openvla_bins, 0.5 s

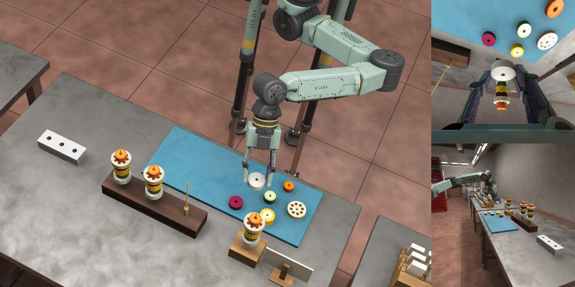R 110 89 1576, -10 92 39, 99 10 2, 47. Base. Camera 1457, 8 -60 -80

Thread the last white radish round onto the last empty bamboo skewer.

56 116 75 124 155 164 89 128 128 128
